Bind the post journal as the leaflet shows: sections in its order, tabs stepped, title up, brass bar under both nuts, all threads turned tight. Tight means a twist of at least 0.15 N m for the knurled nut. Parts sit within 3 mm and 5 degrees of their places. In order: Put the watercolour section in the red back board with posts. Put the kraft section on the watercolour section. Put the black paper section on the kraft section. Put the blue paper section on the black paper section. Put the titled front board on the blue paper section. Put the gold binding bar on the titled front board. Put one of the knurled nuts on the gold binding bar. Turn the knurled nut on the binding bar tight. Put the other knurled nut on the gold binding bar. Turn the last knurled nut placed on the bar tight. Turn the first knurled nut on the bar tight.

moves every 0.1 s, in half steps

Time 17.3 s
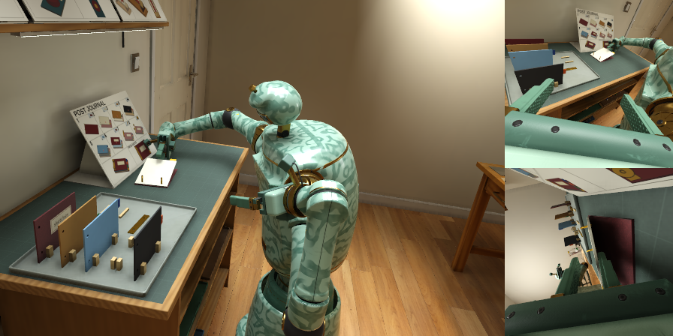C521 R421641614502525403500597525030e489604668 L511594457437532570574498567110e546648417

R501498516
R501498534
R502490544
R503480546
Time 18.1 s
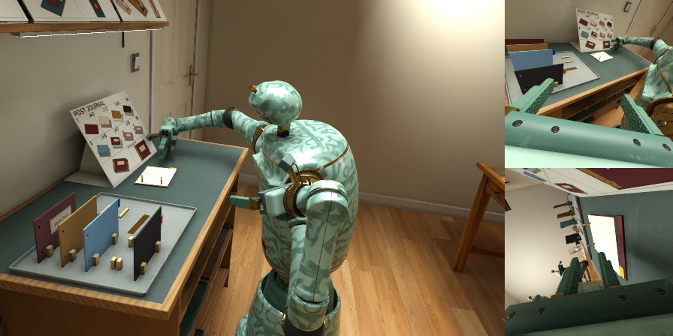C521 R421638624502525403499597525030e489604668 L511594457437532570574498567110e546648417

R502498499498500501495
R497480484498500507500
R488460464497500516500
R481458437494498525500
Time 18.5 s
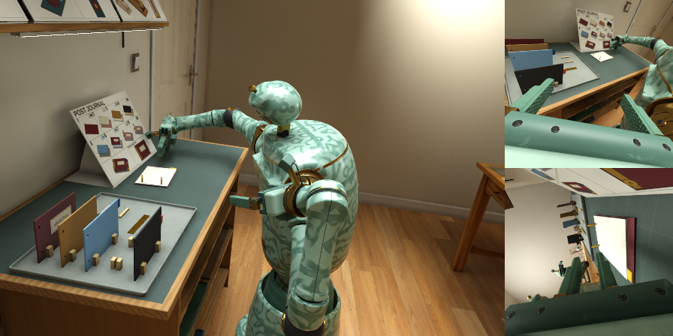C521 R420634620501523403494597523025e489604669 L511593457437532570574498567110e546648417

R475470413492498532500
R473482401491498535500
R474486399491498535500e471494484
R479488395491498537500e468494481
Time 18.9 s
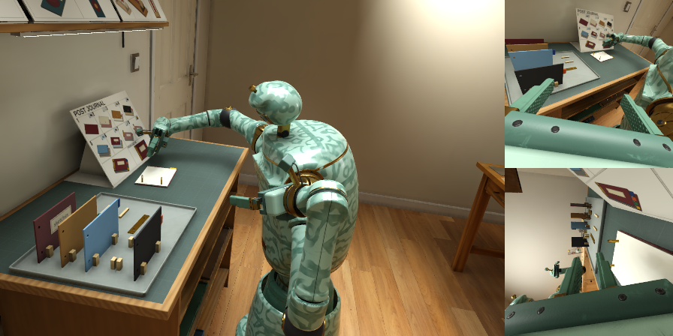C521 R414629600498516401470594516025e485603666 L511594457437532570574498567110e546648417

R483488394493498536500e470498480
R486488395493500536500e465502478
R488488394494500538500e464500474
R491488393496500537500
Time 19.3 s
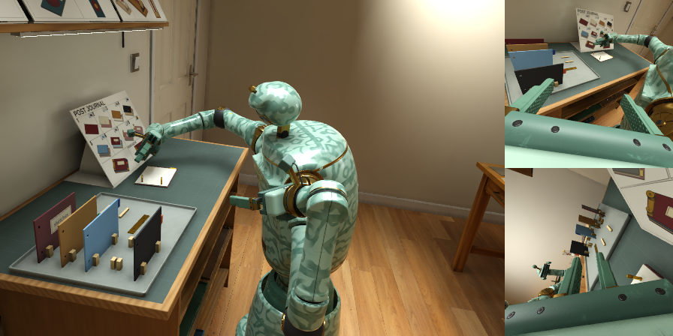C521 R411626577496510401445583511025e477603661 L511594457437532570574498567110e546648416

R496486394496500537500
R494488394498500537500
R492490395498500537500
R493492393498502539500
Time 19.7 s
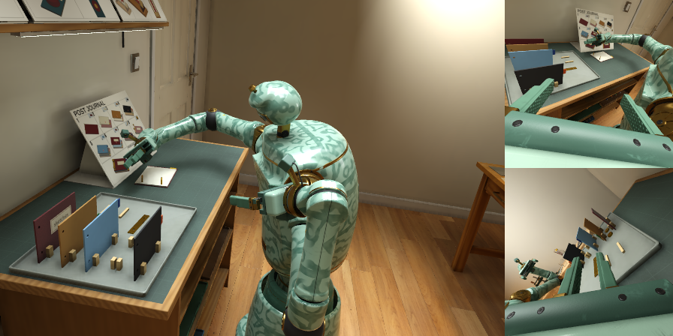C521 R410624553495507400424565508025e468605652 L511594457437532570574498567110e546648417

R494494394500502538500e456512450
R494494394501502535500e456510443
R493494393501502535500e455516435
R496494394501502535500e461518433
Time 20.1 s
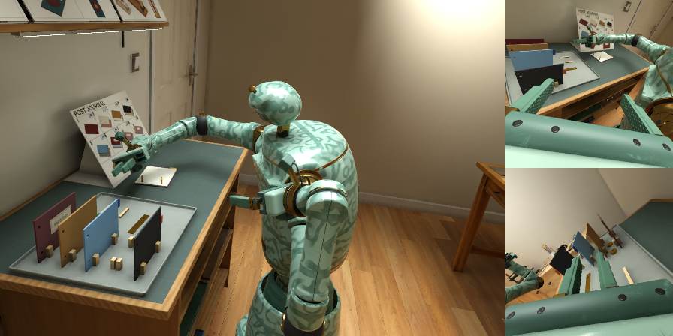C521 R408622530493505400410542509025e458608640 L511593457436532570574498568110e546648416

R496494394502504537500e461518427
R496496394504504537500
R494500394503504535500
R495512405503504535500
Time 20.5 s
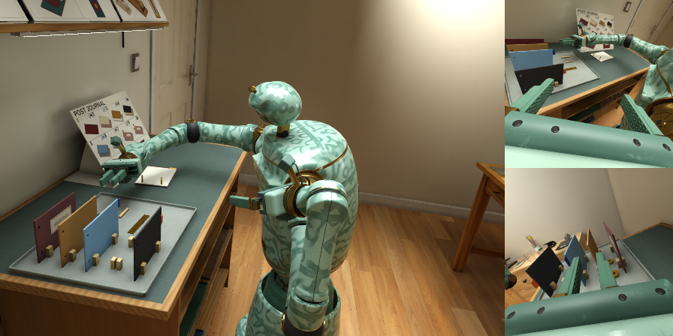C521 R407621507490504401402516511025e451611623 L511594457436532570574498568110e546648416

R496524419503504533500
R498520450501504521500
R500510481
hold
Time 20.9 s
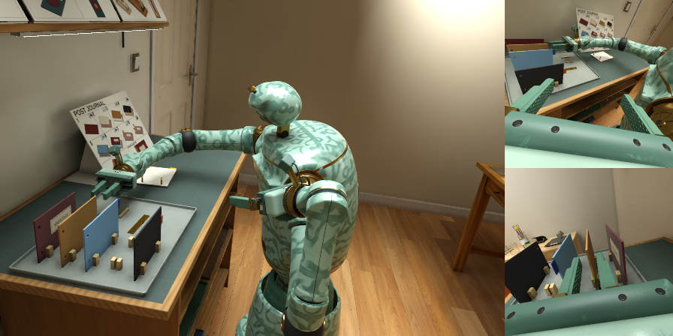C521 R407625495487503401401500513025e449617613 L511594457437532570574498567110e546648416

hold
R498518488501500502500
R497536473
R495538468
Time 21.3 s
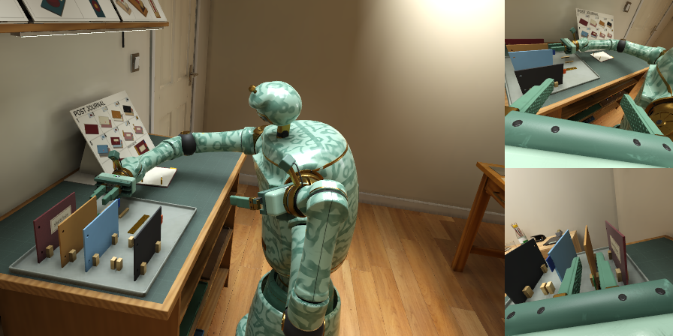C521 R407629493487503401401500513025e449620610 L511594457436532570574498568110e546648416

R496534470
R499526471501500502500
R497516473
R499508484
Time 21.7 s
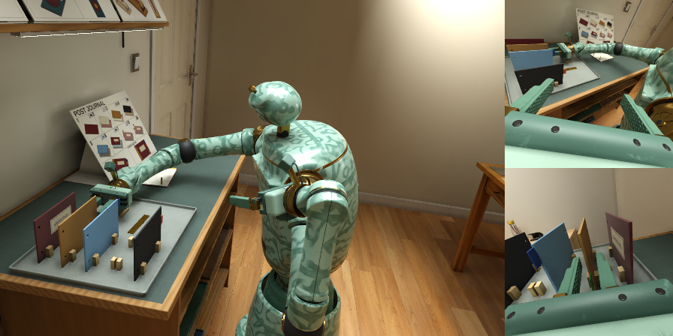C521 R406635486488504401401499512025e449624602 L511594457437532570574498567110e546648416

hold
hold
hold
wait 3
R502496499
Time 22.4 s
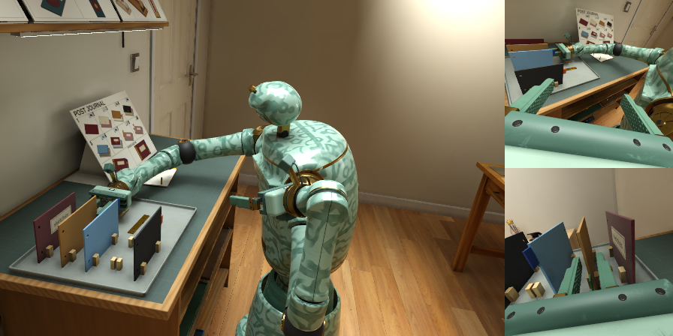C521 R406635485487504401401499513025e449625602 L511594457437532570574498567110e546648416

hold
hold
hold
R501500502500500500475
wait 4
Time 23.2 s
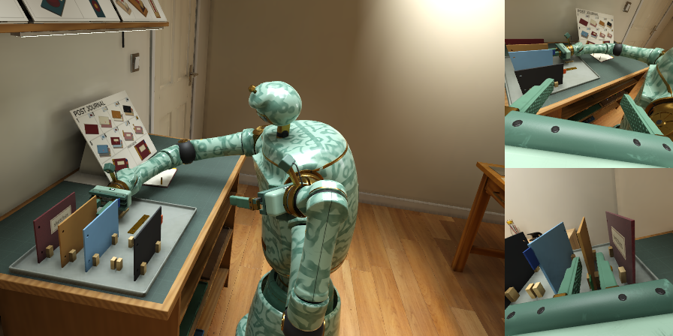C521 R406635485487504401401499513025e449625602 L511594457437532570574498567110e546648416

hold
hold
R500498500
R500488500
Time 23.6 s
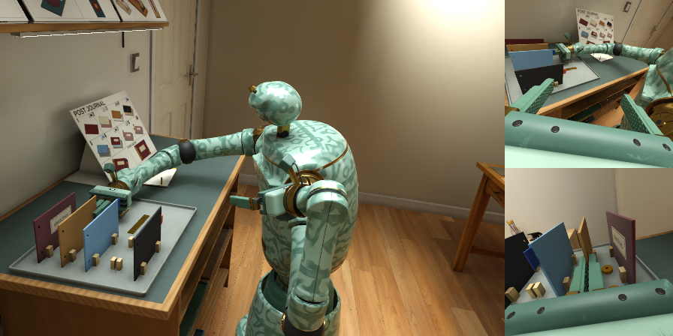C521 R406635485487504401401499513003e449625602 L511594457437532570574498567110e546648416

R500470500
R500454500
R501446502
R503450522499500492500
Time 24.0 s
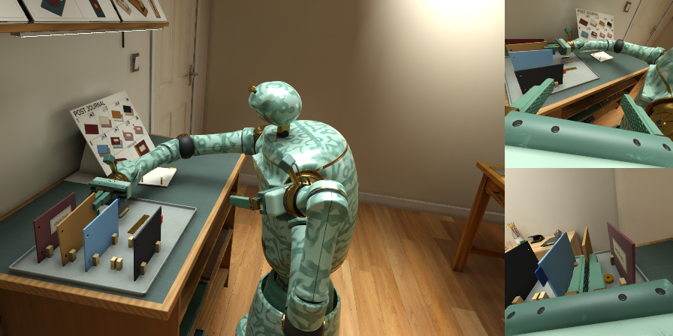C521 R406627485487504401401499513005e448619603 L511593457437532570574498567110e546648416

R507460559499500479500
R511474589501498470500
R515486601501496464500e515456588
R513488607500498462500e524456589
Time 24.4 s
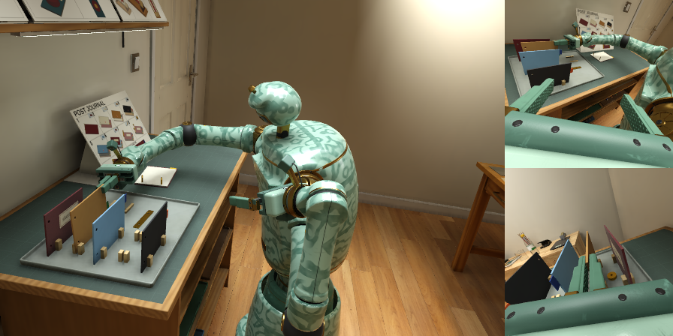C521 R407622502489507401402517512005e449610619 L511594457437532570574498567110e546648416

R513488607499500460500e529462585
R511492608499500458500e533466580
R511496608499500458500
R512500610501502458500
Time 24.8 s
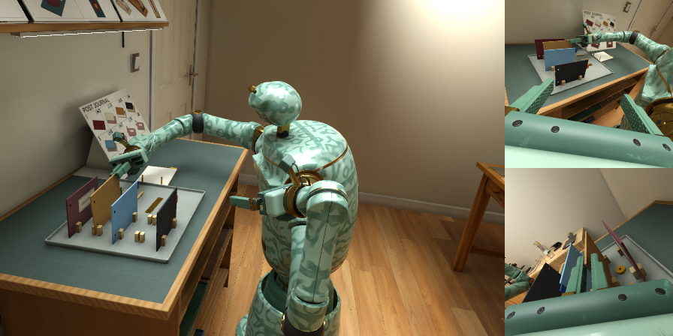C521 R410621524492511401410542512010e456602637 L511594457436532570574498567110e546648416

R512502612501502458500
R509504613501502458500
R509506613502502457500
R509510613503502459500e549482551
